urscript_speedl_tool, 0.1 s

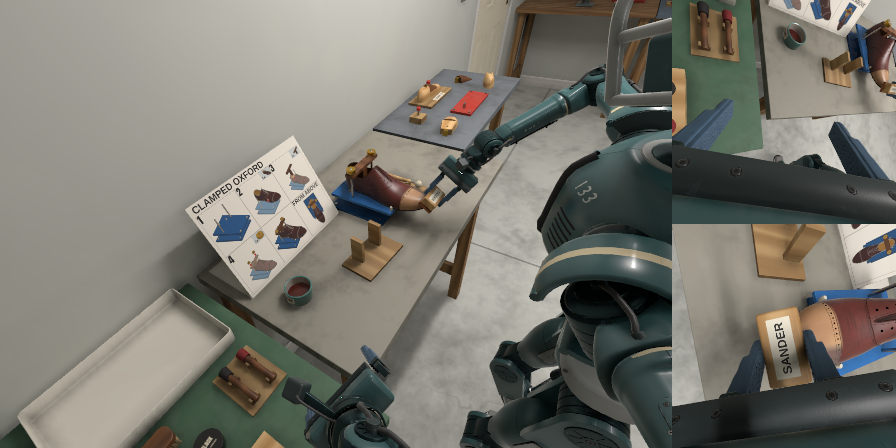R 238 683 857, -66 74 -11, -68 -54 50, 43. L -43 557 251, -17 68 71, 75 -38 55, 110. Base. Camera 1634, -6 66 74, 100 9 0

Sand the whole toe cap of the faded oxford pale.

speedl(in_tool([0.002, 0.085, -0.004, 0.00, 0.00, 0.00]), a=5) # right
rq_move(178) # right
speedl(in_tool([0.000, 0.000, 0.000, 0.00, 0.00, 0.00]), a=5) # left
rq_move(0) # left
set_base([0.000, 0.000, 0.00])
